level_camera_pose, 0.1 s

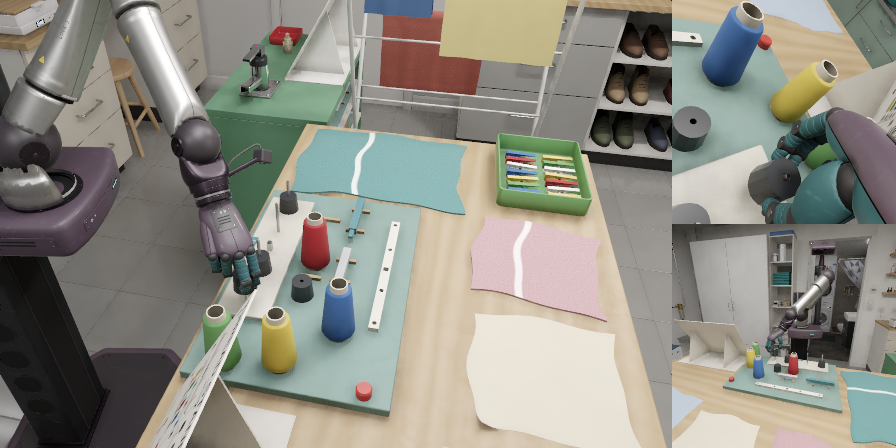R -154 666 692, 2 100 1, 45 0 -89, 32, tips 14 23 124, 24 70 125, 6 70 125, -10 42 56, -22 42 51. Base. Camera 1637, 1 62 78, 100 -1 0
R461666423502600501545500411032t500500500i500500500m500500500r500500500l500500500 B500500500

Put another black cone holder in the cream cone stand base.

R461673423502600501545500411017t502515497i499492498m500492498
